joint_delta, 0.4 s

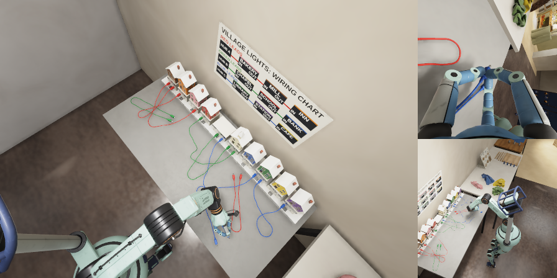R joints 5 46 97 117 -63 27, 453 -243 78, -19 -78 -59, -91 -8 40, 5, tips 0 -13 145, 4 3 141, -11 9 145. Torso joints 285. Base. Camera 388 -84 1247, 27 23 -93, 74 -67 5

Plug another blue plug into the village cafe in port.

R491426567370553470495t500513493i492495495m515487489 B500500500
